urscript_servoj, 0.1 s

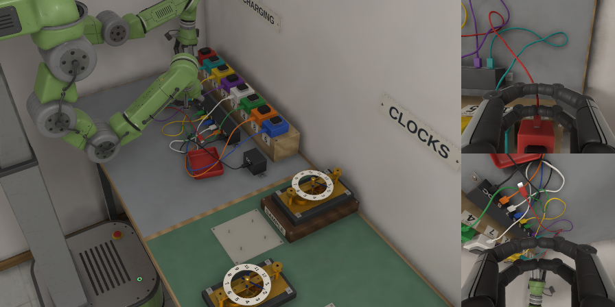R joints -2 -26 49 100 165 130 -8, 439 -53 981, 23 52 -82, -91 41 0, 0, tips 19 -7 130, 18 6 130, -18 6 130, -18 -7 129. L joints 7 21 42 36 129 136 33, 576 260 905, -14 -2 -99, -2 100 -1, 0, tips 19 4 131, 18 -4 131, -18 -7 130, -18 7 130. Torso joints 757. Base. Camera -88 -1292 1966, 36 64 -68, 87 -49 -1
servoj([-0.0412, -0.4582, 0.8553, 1.7495, 2.8788, 2.2690, -0.1341]) # right
rq_move(255) # right
set_thumb([0.019, -0.007, 0.130]) # right
set_index([0.018, 0.006, 0.130]) # right
set_middle([-0.018, 0.006, 0.130]) # right
set_ring([-0.018, -0.007, 0.129]) # right
servoj([0.1233, 0.3747, 0.7289, 0.6216, 2.2437, 2.3804, 0.5734]) # left
rq_move(255) # left
set_thumb([0.019, 0.004, 0.131]) # left
set_index([0.018, -0.004, 0.131]) # left
set_middle([-0.018, -0.007, 0.130]) # left
set_ring([-0.018, 0.007, 0.130]) # left
set_torso([0.757])
set_base([0.000, 0.000, 0.0000])

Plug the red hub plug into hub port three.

servoj([-0.0408, -0.4524, 0.8539, 1.7429, 2.8794, 2.2683, -0.1341]) # right
rq_move(254) # right
set_thumb([0.019, -0.006, 0.129]) # right
set_index([0.018, 0.004, 0.129]) # right
set_middle([-0.018, 0.005, 0.129]) # right
set_ring([-0.018, -0.006, 0.129]) # right
servoj([0.1218, 0.4226, 0.6930, 0.6025, 2.2557, 2.3617, 0.5862]) # left
set_thumb([0.019, -0.019, 0.109]) # left
set_index([0.018, 0.031, 0.095]) # left
set_middle([-0.018, 0.024, 0.099]) # left
set_ring([-0.018, -0.024, 0.099]) # left
set_base([0.000, 0.000, -0.0004])
